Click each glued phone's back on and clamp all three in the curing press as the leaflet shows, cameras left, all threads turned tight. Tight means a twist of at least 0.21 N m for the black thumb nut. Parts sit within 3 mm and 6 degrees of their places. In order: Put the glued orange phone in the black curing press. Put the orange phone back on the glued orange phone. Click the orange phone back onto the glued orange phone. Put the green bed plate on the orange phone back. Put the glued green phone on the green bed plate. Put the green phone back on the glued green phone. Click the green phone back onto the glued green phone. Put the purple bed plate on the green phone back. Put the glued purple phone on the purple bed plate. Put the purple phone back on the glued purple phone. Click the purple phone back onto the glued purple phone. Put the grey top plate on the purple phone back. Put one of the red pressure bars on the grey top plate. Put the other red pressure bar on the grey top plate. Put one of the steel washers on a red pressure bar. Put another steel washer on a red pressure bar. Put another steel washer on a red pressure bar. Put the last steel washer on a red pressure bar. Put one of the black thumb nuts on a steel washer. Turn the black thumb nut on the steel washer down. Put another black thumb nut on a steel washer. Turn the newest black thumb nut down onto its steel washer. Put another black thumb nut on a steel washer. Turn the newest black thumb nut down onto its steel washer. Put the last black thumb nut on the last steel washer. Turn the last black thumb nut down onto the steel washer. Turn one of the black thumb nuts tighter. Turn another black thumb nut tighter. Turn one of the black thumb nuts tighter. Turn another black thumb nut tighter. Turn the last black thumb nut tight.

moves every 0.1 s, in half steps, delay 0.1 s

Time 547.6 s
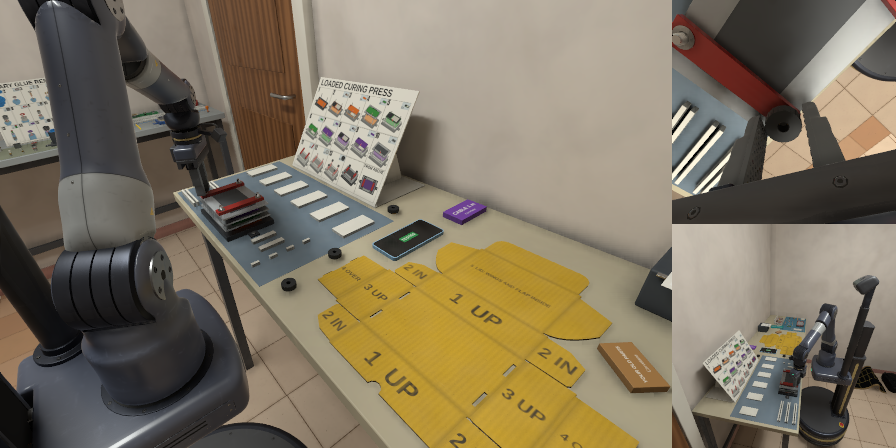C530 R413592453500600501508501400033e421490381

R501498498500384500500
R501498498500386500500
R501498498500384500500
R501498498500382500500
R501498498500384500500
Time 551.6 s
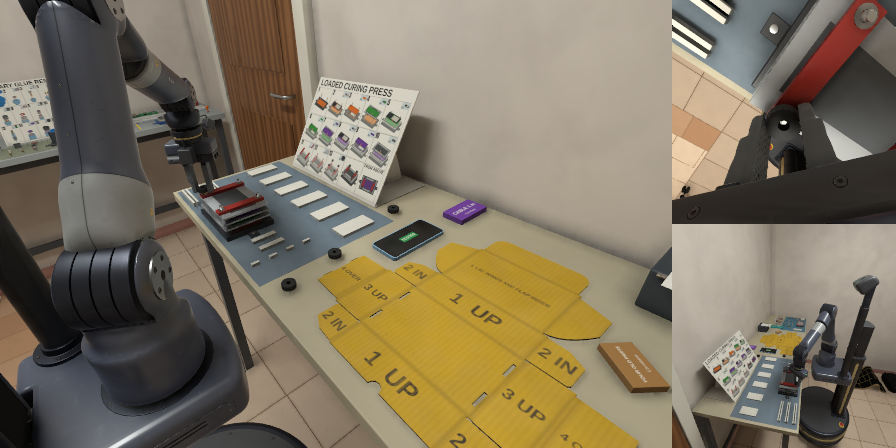C530 R413592453500600500599500489027e421490381

R501500498500616500500
R501500498500616500500
R501500498500618500500
R501500498500616500500
R501500498500616500500
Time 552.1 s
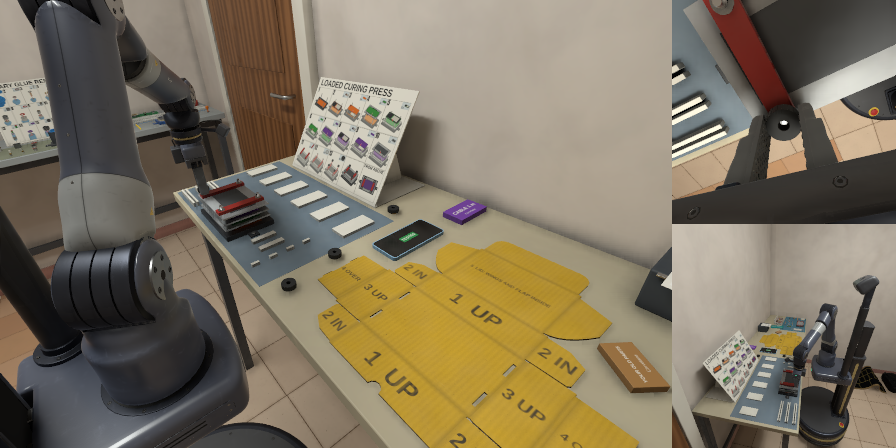C530 R413592453500600501536501407027e421490381

R501500498500614500500
R501500498500616500500
R501500498500616500500
R501500498500616500500
R501500498500608500500
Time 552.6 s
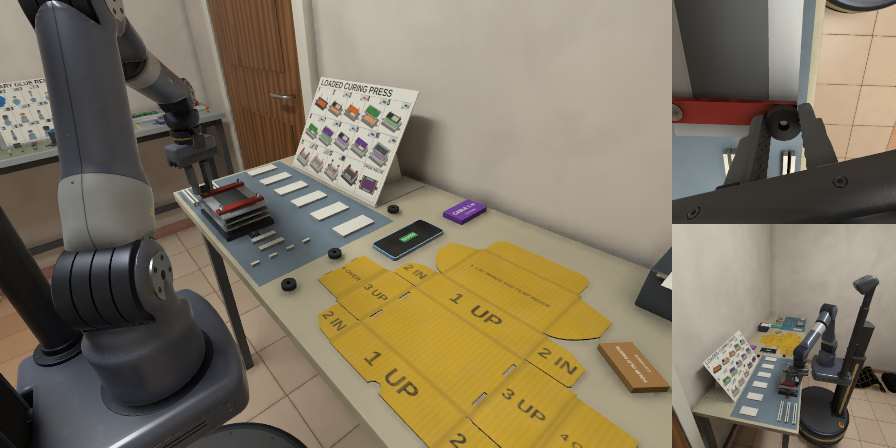C530 R413592453501600501434501425027e421490381

R501500498500566500500
R500500497500526500500
hold
hold
R501500498500500500510
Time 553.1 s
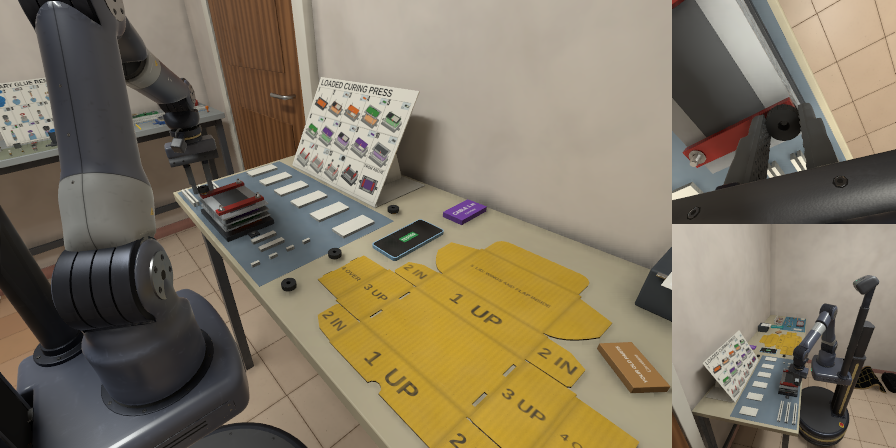C530 R413592453501600500409501458027e421490381

R501500498500500500506
hold
hold
R500498497502492501500
R500498497502450501500
R501498498500408500500
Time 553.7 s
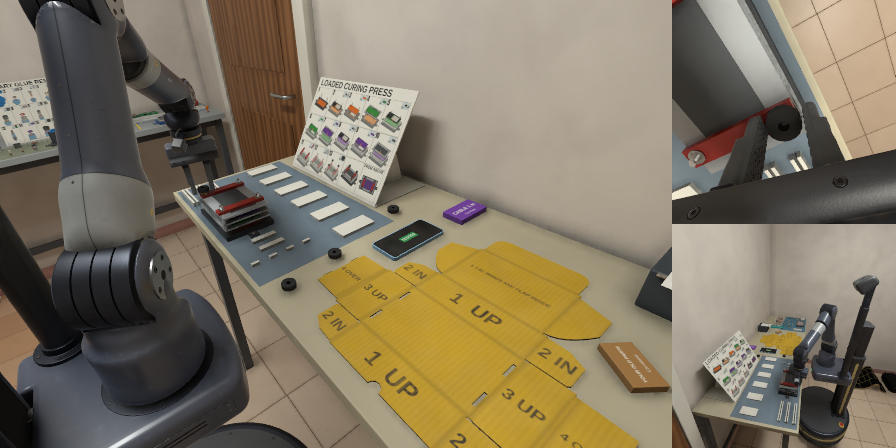C530 R413592453501600500410501457033e421490381

R501498498500388500500
R501500498500384500500
R501500498500386500500
R501498498500386500500
R501498498500386500500
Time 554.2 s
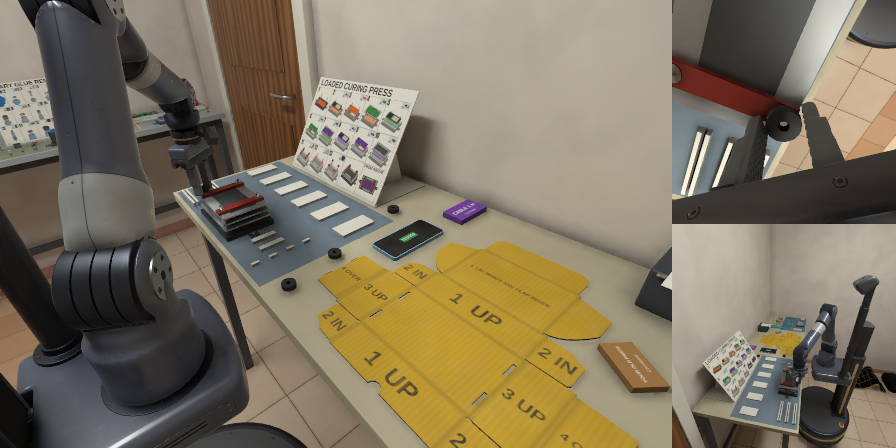C530 R413592453500600501488501401033e421490381

R501498498500384500500
R501500498500384500500
R501500498500382500500
R500498497500384500500
R500498497500384500500
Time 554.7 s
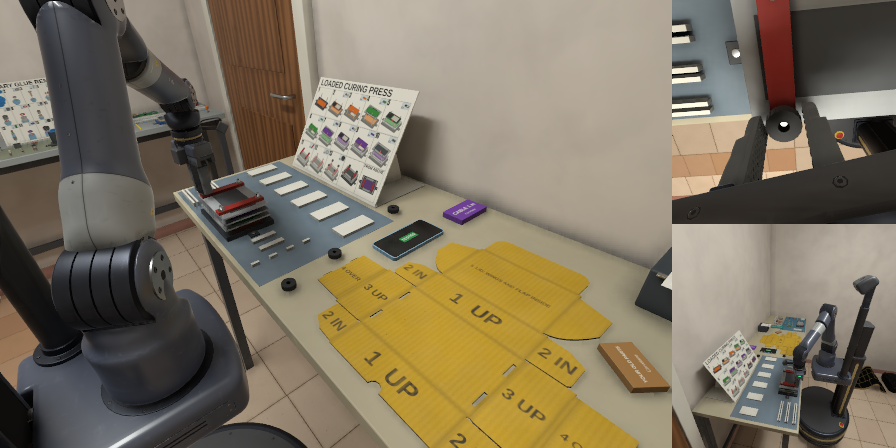C530 R413592453500600500582500443033e421491381

R501498498500384500500
R501500498500382500500
R501500498500382500500
R501498498500386500500
R501498498500386500500
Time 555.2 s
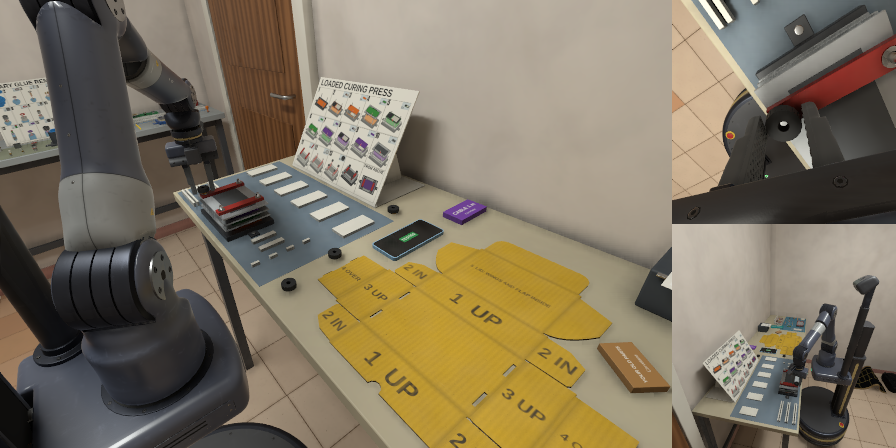C530 R413592453500600500593500537033e421491381

R501498498500386500500
R501500498500384500500
R498500499500382500500
R498498499500384500500
R501498498500384500500
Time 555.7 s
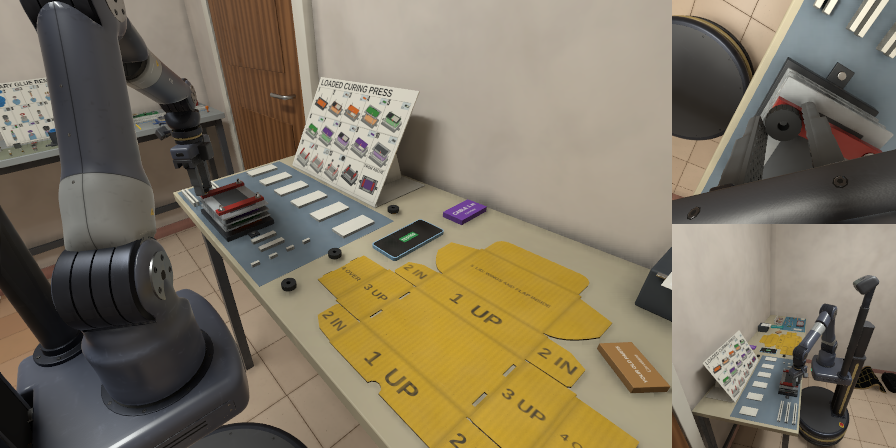C530 R413592453500600500512500599033e421491381

R501498498502384501500
R501500498502384501500
R500498497500384500500
R500498497500392500493
R501498498500434500500
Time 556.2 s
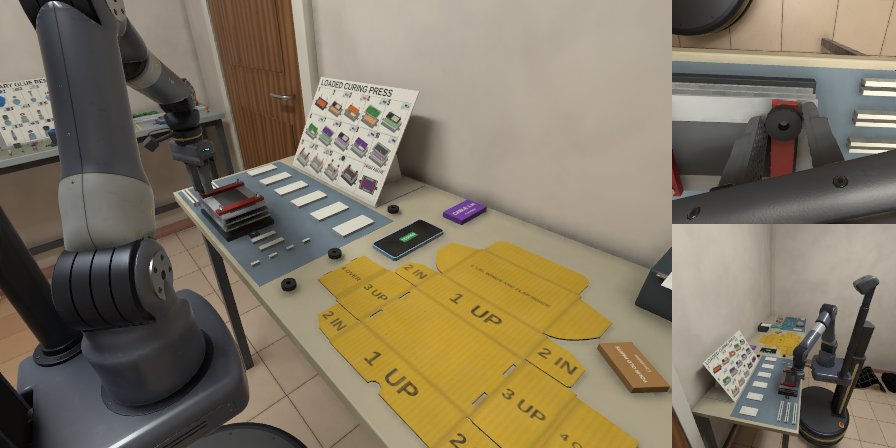C530 R413592453501600500412500547033e421491381

R501500498500474500500
R501500498500496500493
hold
hold
R501500498500508500500
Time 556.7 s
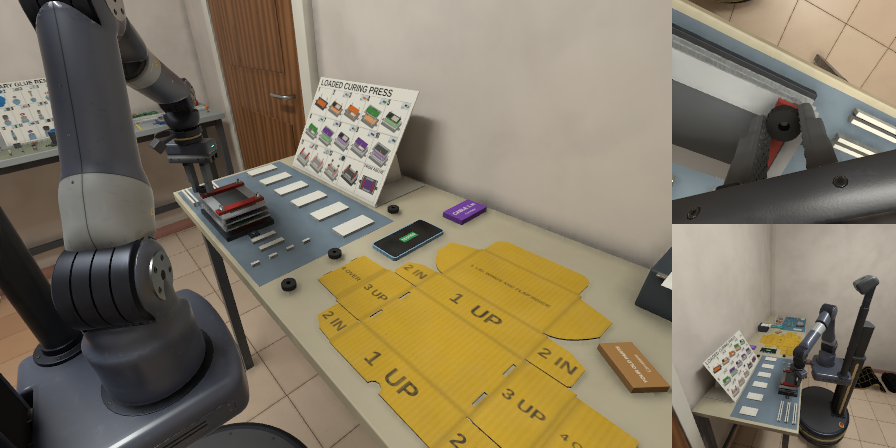C530 R413592453501600500402501519027e421491381

R501500498500548500500
R501500498500592500500
R501500498500612500500
R501500498501616498500
R501500498501614498500
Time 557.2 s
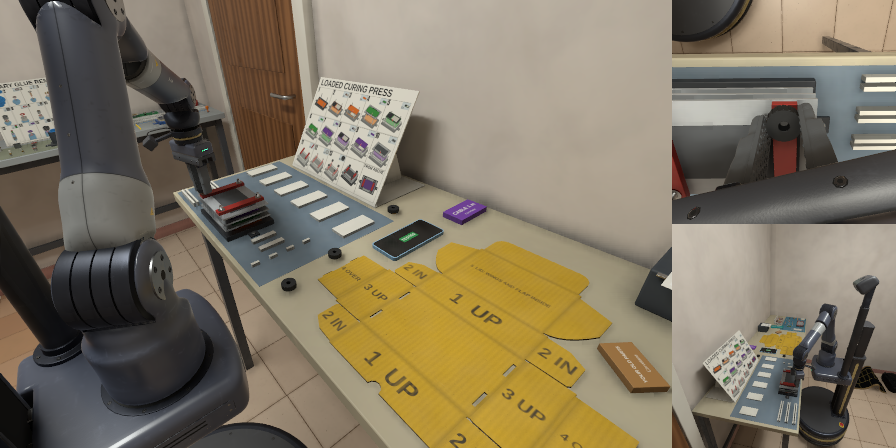C530 R413592453500600500427500569027e421491381

R501500498500616500500
R501500498500618500500
R501500498500616500500
R501500498500616500500
R501500498500614500500
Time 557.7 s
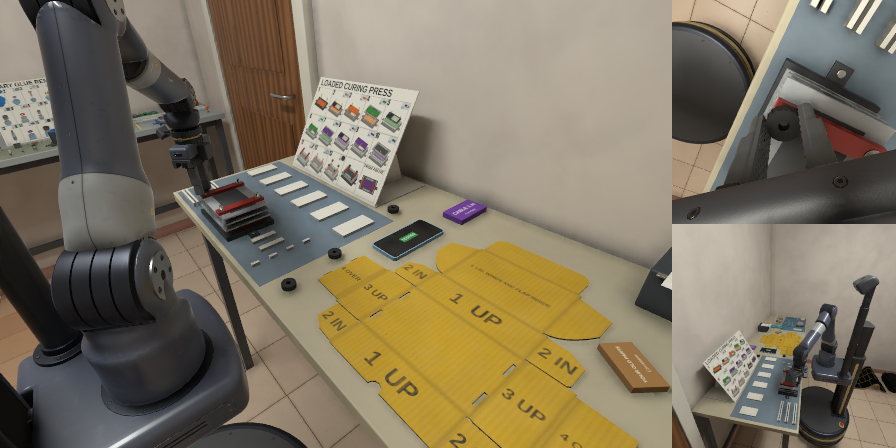C530 R413592453500600500527500596027e421491381

R501500498500618500500
R501500498500618500500
R501500498500616500500
R501500498500616500500
R501500498500616500500
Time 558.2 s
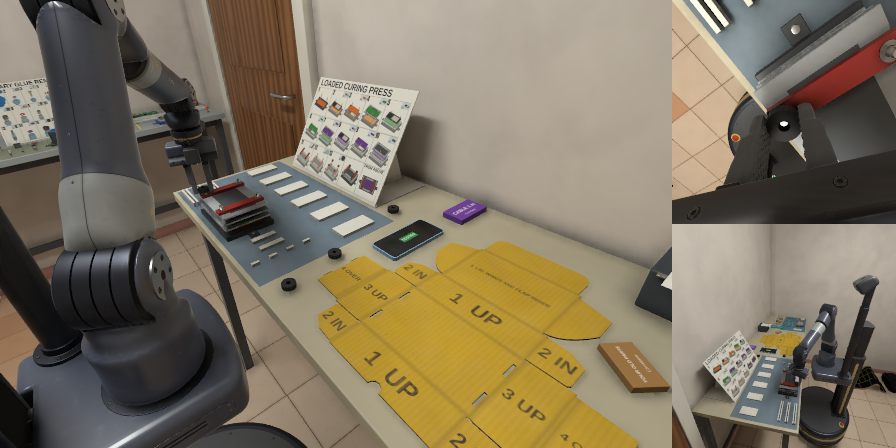C530 R413592453500600500598500521027e421491381

R501500498500616500500
R501500498500614500500
R501500498500616500500
R500500497500616500500
R500500497500616500500
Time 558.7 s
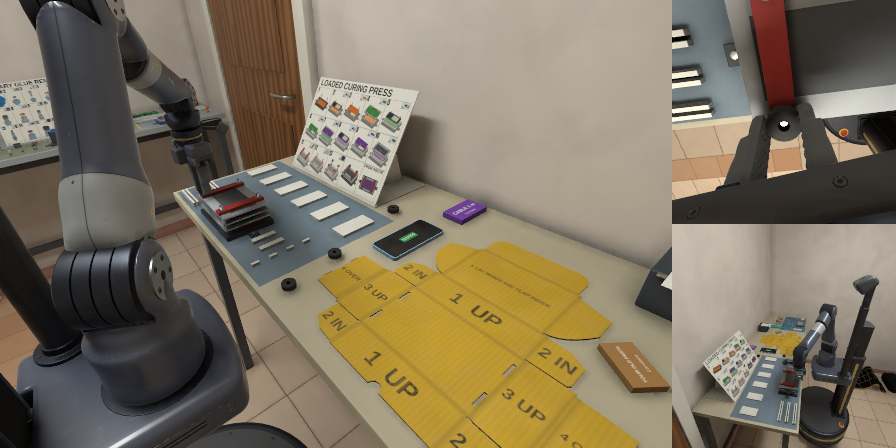C530 R413592453500600500564500423027e421491381

R500500497500614500500
R500500497500616500500
R500500497500616500500
R500500497500616500500
R500500497500618500500
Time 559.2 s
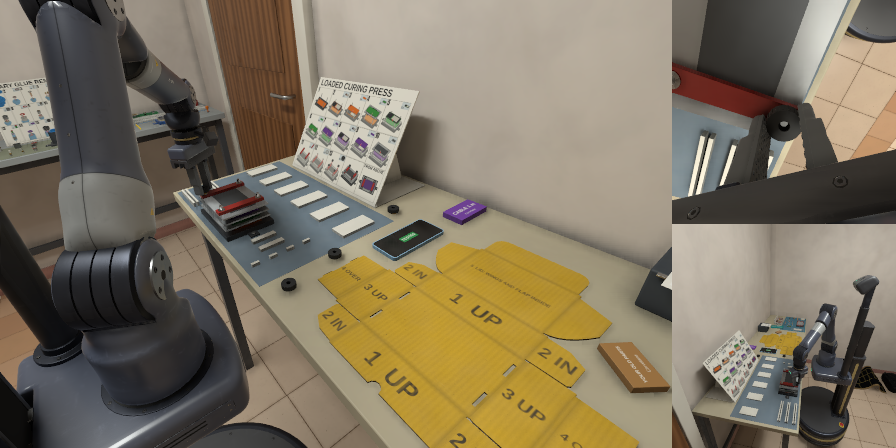C530 R413592453500600501462501407027e421490381

R501500498500608500500
R501500498500566500500
R501500498500524500500
hold
hold
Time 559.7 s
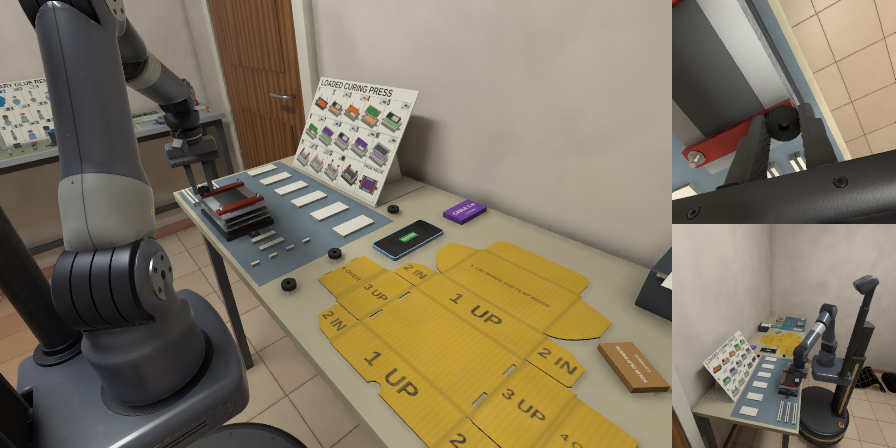C530 R413592453500600501410501457027e421490381

R501500498500500500510
hold
hold
R498498499
R500490497500496500500
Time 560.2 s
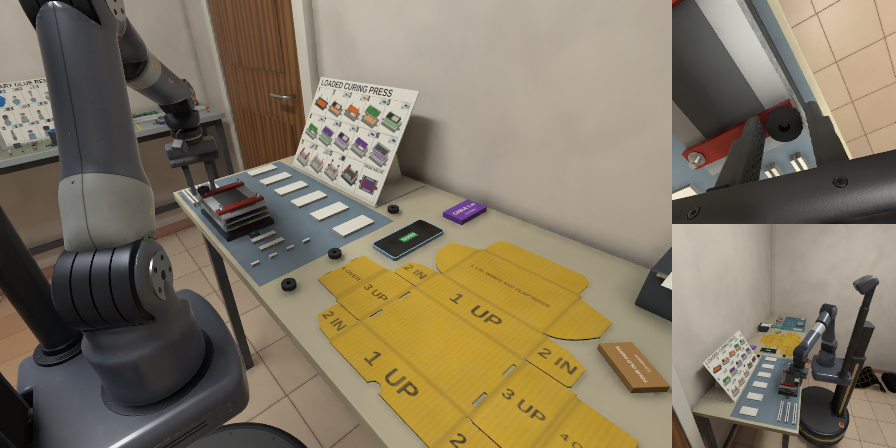C530 R413592453501600500410501457037e421491381

R504456495500476500500
R513424490500452500500
R543442474500440500500
R574484455500440500503
R589510447500442500500
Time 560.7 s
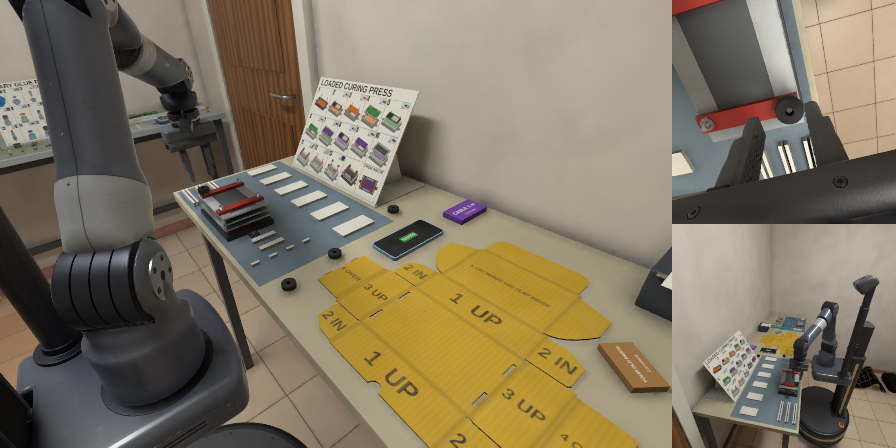C530 R417581450501600501426501433037e423487374

R588516446500444500500
R589518444500444500500
R589518444500444500500
R590520446501444498500
R590520446500444497500
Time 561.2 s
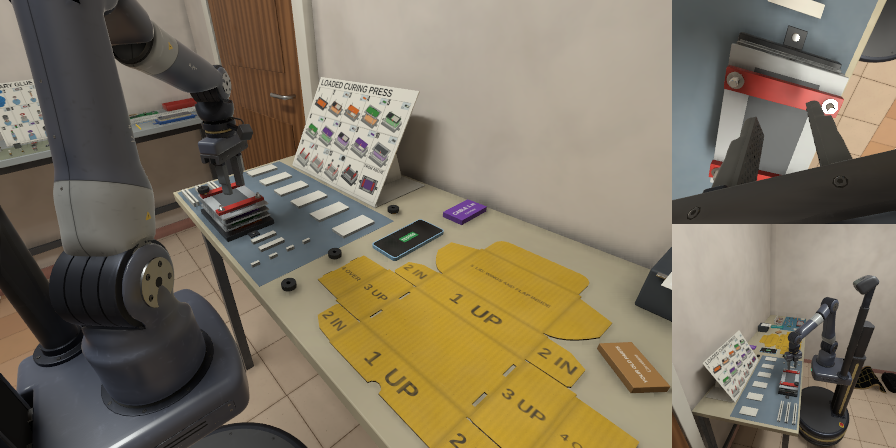C530 R440586436500600501471501404040e430484364

R588518446498444499500
R590518446498444499500
R590518446500444500500
R588518446501444498500
R588518446500444497500
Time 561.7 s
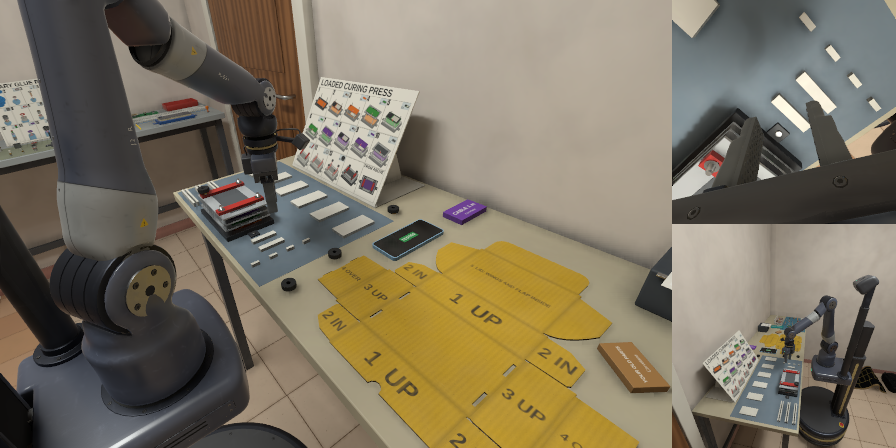C530 R462591422500600501517501401040e436483359

R589518447498444499500
R589518447498444499500
R589520447500446497500
R581528451500450497500
R569534459498458499500
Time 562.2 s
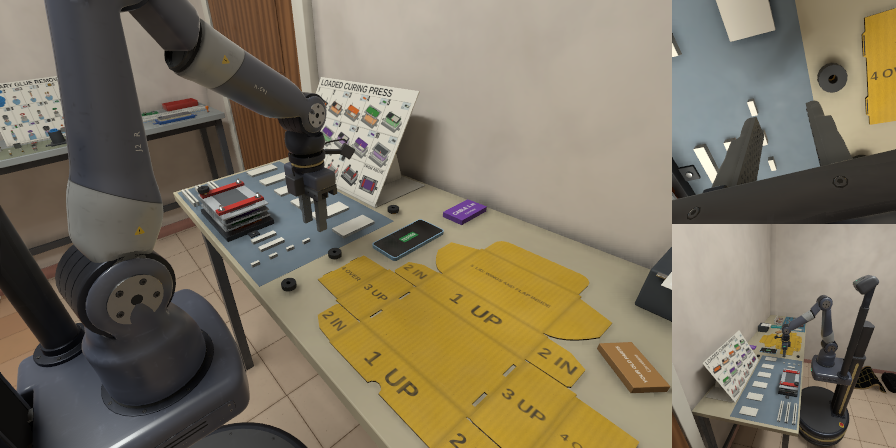C530 R486596408500600500564500423040e445484358

R541524477500474500500
hold
hold
hold
hold
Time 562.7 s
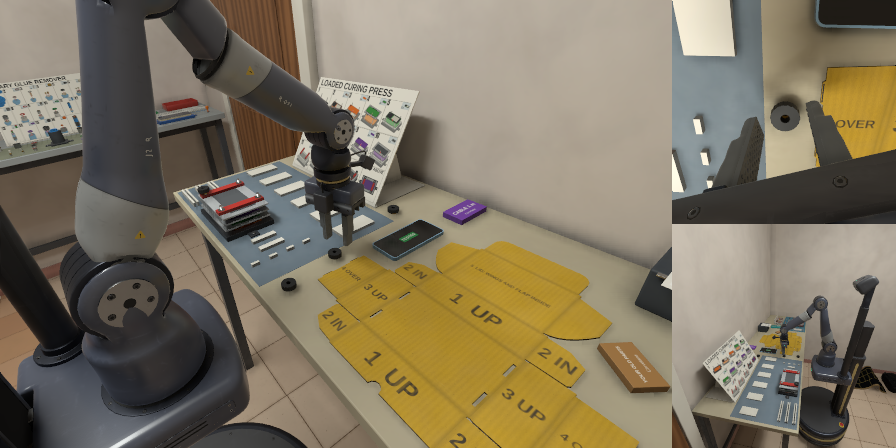C530 R497601401500600501581500442040e451486360

hold
hold
R497500500
hold
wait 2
R492514491500500500496
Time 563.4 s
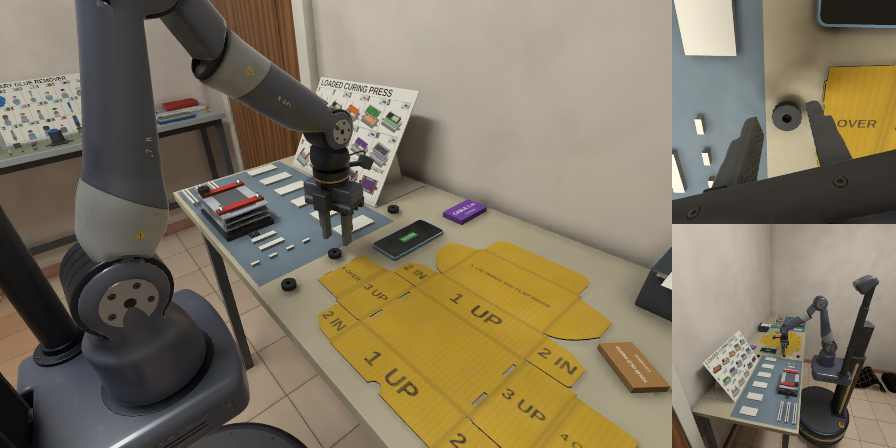C530 R497601401500600500581500442040e451486360

R487528484
R490532487
R497528495
R498526499
R498524499
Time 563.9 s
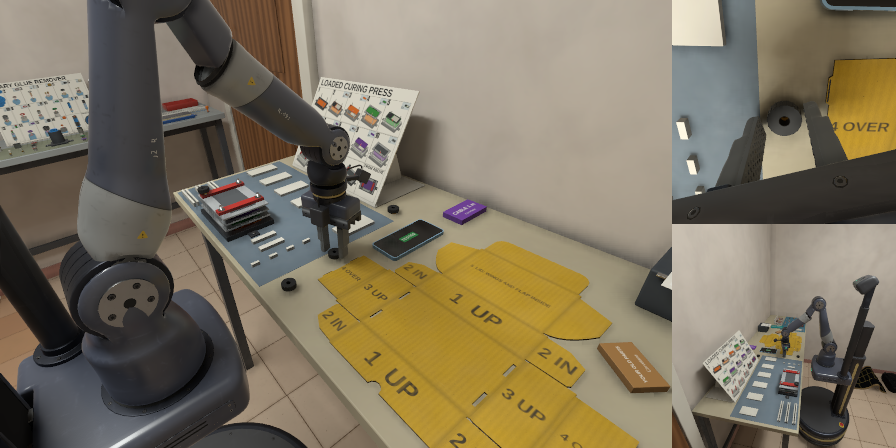C530 R495608399500600500581500442036e453487361

R500514497
hold
R501504498500500500493
hold
hold
R497502500500500500493
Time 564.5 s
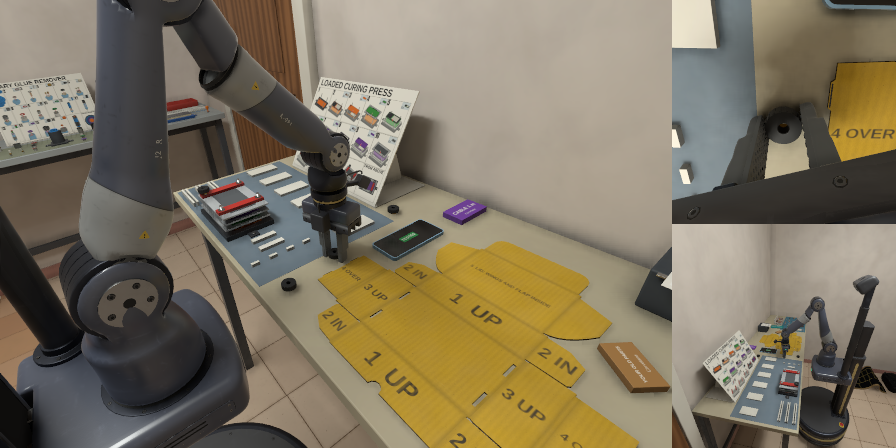C530 R495611398500600500581500442028e455488363

hold
hold
hold
R498502499500500500493
R498502499500500500504
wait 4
R491468508500466500500
R482436519500432500500
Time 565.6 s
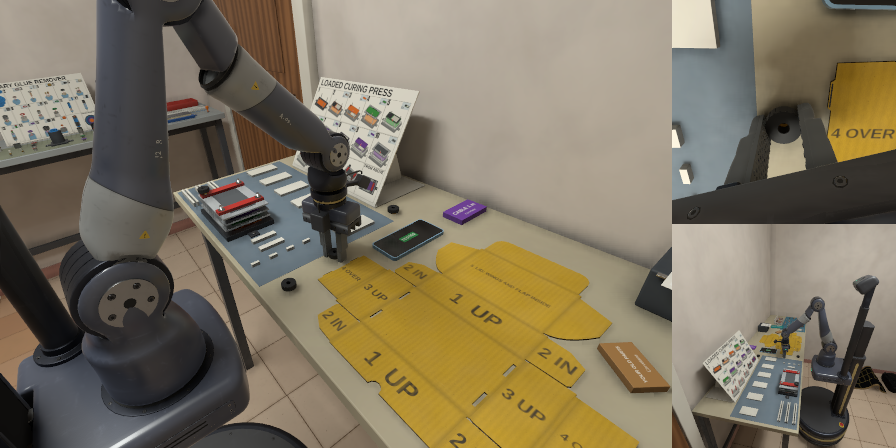C530 R495611399500600500581500442026e454488363

R469430531500420500500
R455446541500420500500
R444460554500420500500
R436470564500422503500
R430476567500422503500
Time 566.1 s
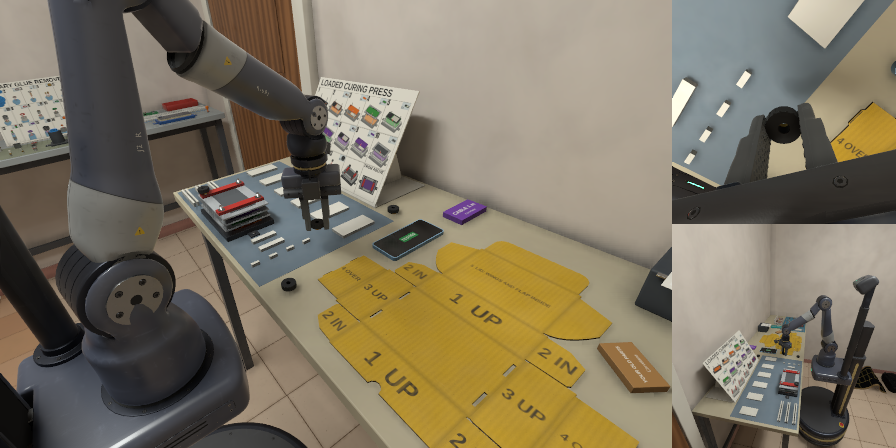C530 R487597407501600500600499501026e444484359

R428478570502420501500
R428480570500420500500
R427480572500420500500
R429480568502422501500
R428478570502420501500
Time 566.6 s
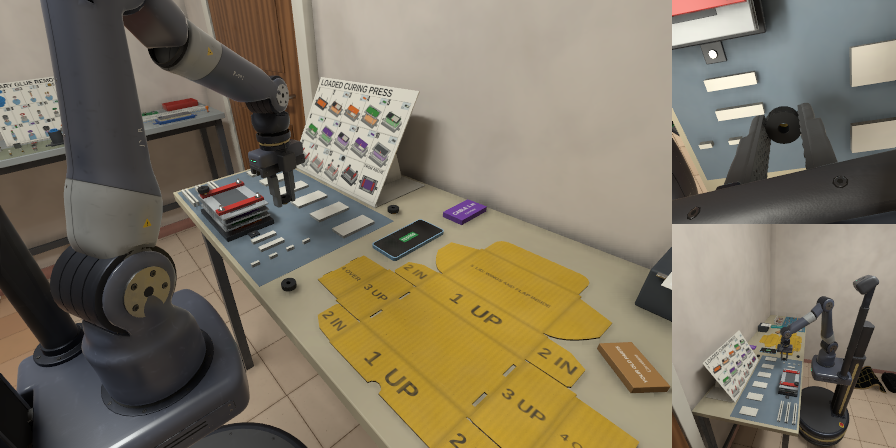C530 R466590428501600499567500574026e438484365

R428478570502422501500
R428480570502422501500
R429480568500420500500
R428480570500420500500
R428482567502422501500
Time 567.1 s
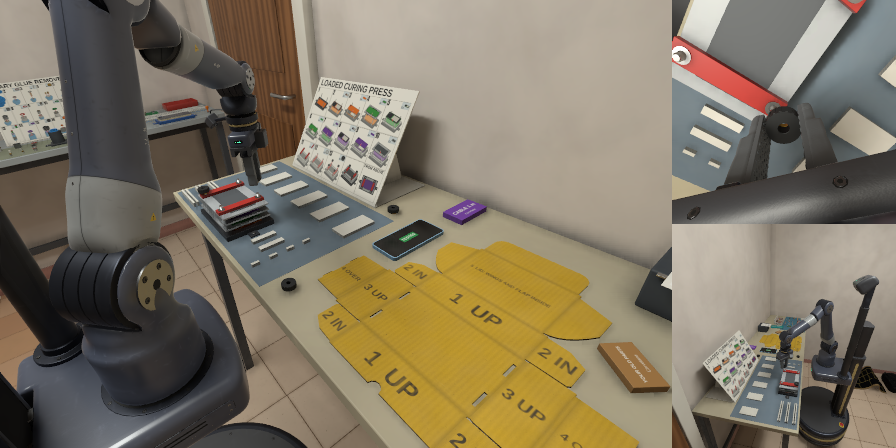C530 R449585446501600500505500600026e433487374

R433492564502424501500
R442516556502436501500
R457536542500452500500
R476528522500472500500
R493508505
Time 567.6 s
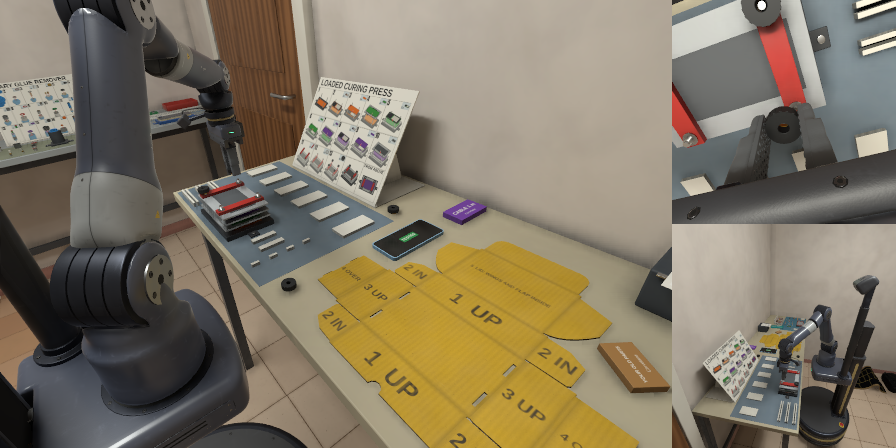C530 R430586464501600500439501579026e428494387

R500498497502500501500
hold
R503500500500498500500
R509506505500488500500
R515512510500478500500
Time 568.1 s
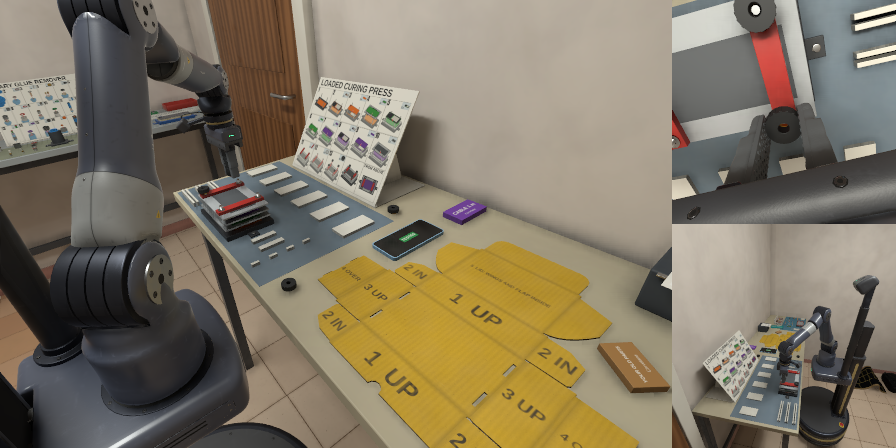C530 R429587465501600500435500576026e427495388

R512514508500470500500
R506510502502466501500
R501508498502464501500
R500508497500464500500
R500508497500464500500
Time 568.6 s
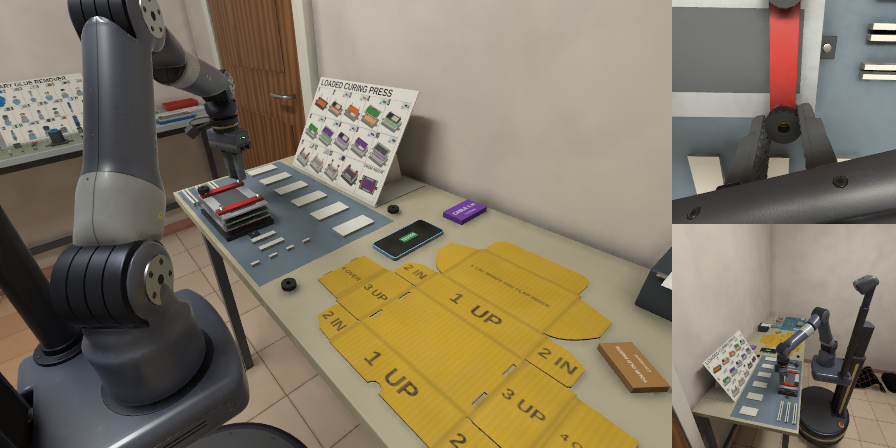C530 R431591467500600500416500555026e428497391

R498512499500466500500
R500512500500478500500
hold
hold
R500500500502548501500
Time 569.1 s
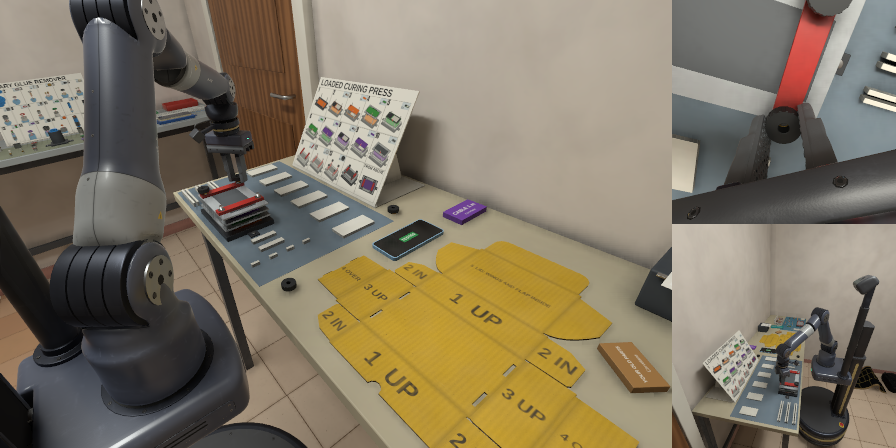C530 R432592467501600500406501534026e428497392

R500500500503596500500
R500500500501616498500
R500500500500620500500
R500500500502620501500
R500500500500616500500
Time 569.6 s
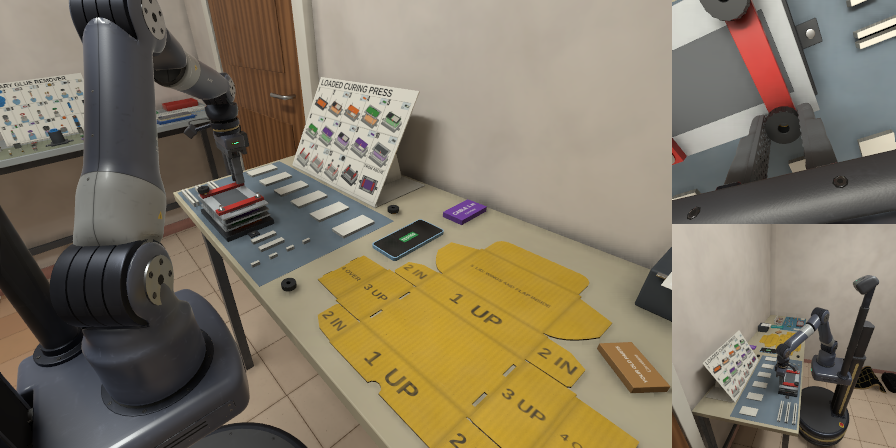C530 R432592467501600500457500590026e428497391

R498500499500618500500
R498500499502620501500
R498500499500620500500
R498500499500618500500
R498500499502618501500
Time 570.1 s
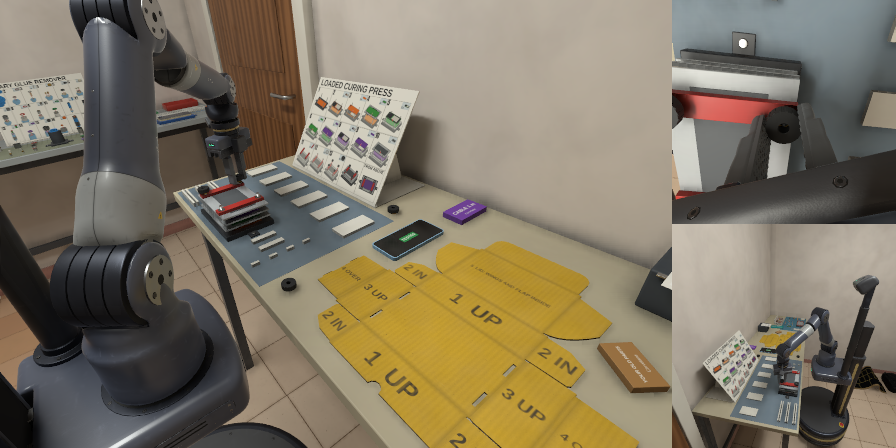C530 R432592467500600500551500586026e428497391

R498500499500618500500
R498500499500616500500
R498500499503618500500
R498500499501618498500
R498500499500618500500
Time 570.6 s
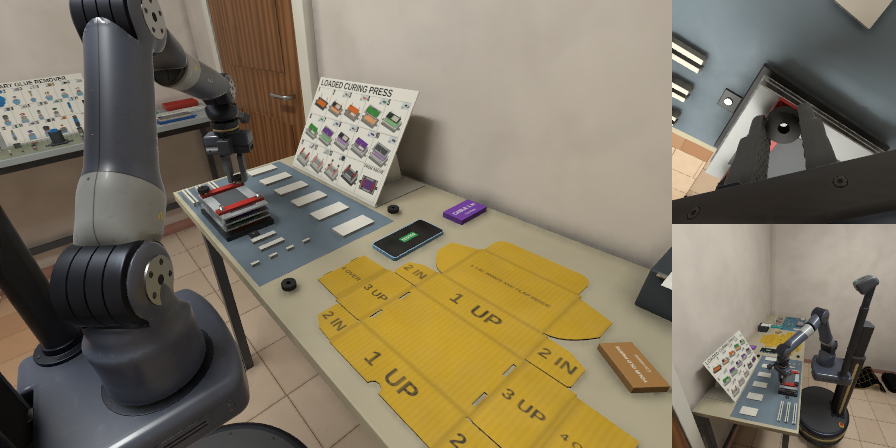C530 R431592467500600500599500484026e428497391

R498500499500618500500
R498500499500618500500
R498500499500618500500
R498500499500618500500
R498500499500618500500
